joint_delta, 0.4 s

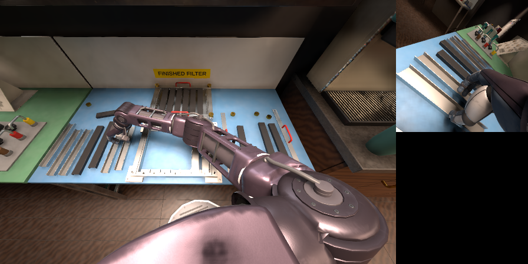R joints 59 -6 -68 58 61 -57 -16, 523 198 49, 0 0 -100, 34 94 1, 36, tips 13 14 104, 20 63 105, 5 64 105, -8 34 55, -18 33 50. Torso joints 665. Base. Head -20 56. Camera 118 -25 574, 53 -19 -83, -34 -94 0

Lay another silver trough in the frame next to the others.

R506500433461549565488503t500499500i500502500m500502500r500500500l500500500 B500500500 E501500
